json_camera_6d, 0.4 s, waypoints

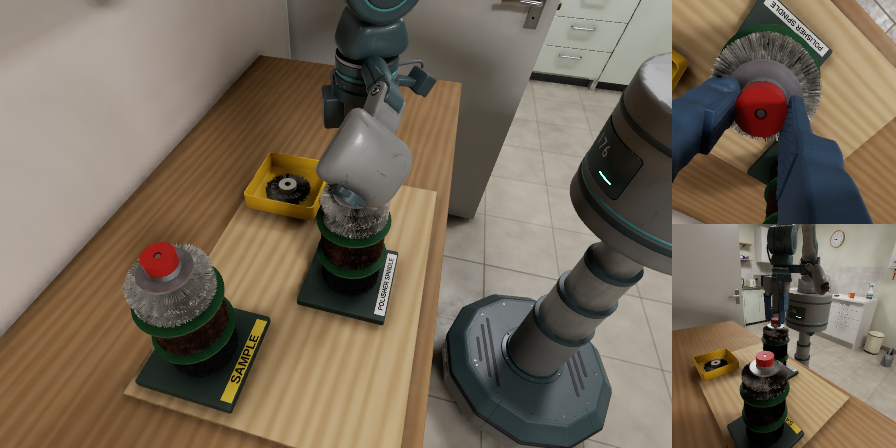R 29 -50 509, -1 68 73, 13 73 -67, 34. Camera 1443, 1 -67 -74
{"arm": {"position": [0.029, -0.050, 0.509], "rotation": [0.992, -0.088, 0.094, 0.129, 0.728, -0.673], "gripper": 0.034}}

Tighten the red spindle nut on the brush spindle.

{"arm": {"position": [0.016, -0.055, 0.513], "rotation": [0.702, 0.528, -0.478, -0.712, 0.502, -0.491], "gripper": 0.000}}
